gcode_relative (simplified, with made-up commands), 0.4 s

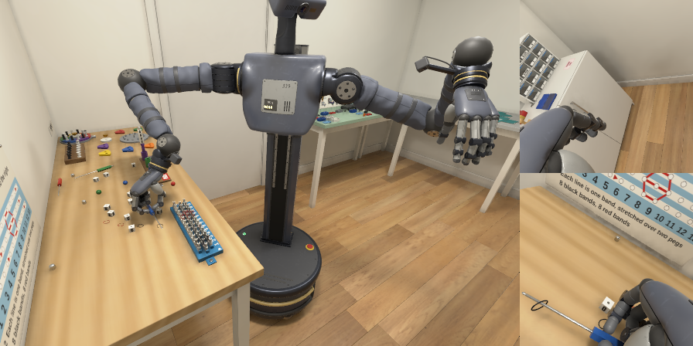R 487 -321 37, 13 17 -98, 80 -60 1, 1, tips 17 34 106, 18 56 108, 6 44 67, -10 42 59, -21 41 53. L 390 459 320, 0 0 -100, -100 0 0, 96, tips 15 12 123, 21 -106 124, 4 -106 125, -13 -107 122, -28 -104 102. Base. Camera 1032 163 530, -86 -21 -47, -25 97 3

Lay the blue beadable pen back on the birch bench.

T1 G91 G1 X-1.5 Y-24.2 Z-6.3 A-6.2 B4.6 C1.9 S0.0
